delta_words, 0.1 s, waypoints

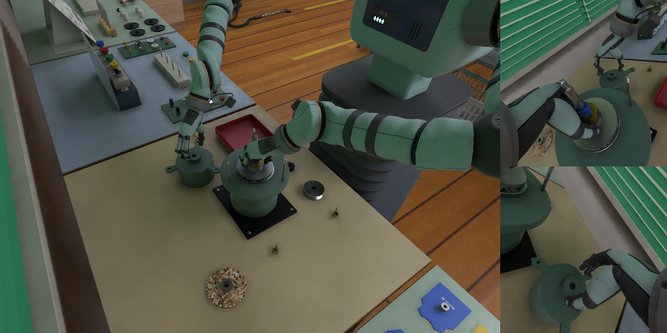R -148 583 615, 0 100 0, -53 0 -85, 52, tips 13 7 104, 20 72 105, 5 72 105. L 21 528 513, -7 95 32, 97 0 23, 24, tips 13 -14 105, 12 -65 106, 5 -37 62. Base. Camera 686, 1 73 69, 100 -2 0

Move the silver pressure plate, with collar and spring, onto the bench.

R right 0 tipaway 0 close 1t500500500i501500500m500500500 L right 0 tipaway 0 close 17t502473492i503529491m500500497 B500500500
